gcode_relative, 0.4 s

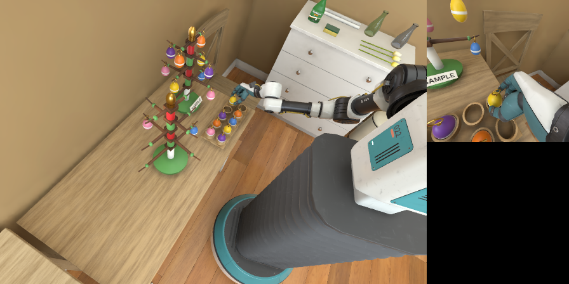R 409 -472 55, 44 24 -87, 49 -87 0, 20, tips 15 22 124, 15 71 125, 6 44 69, -10 40 62, -21 39 56. Base. Camera 451 361 904, 0 -54 -84, -96 -25 16

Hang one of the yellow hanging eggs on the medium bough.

G91 G1 X1.1 Y16.7 Z51.4 A0.1 B-0.2 C5.9 S5.2
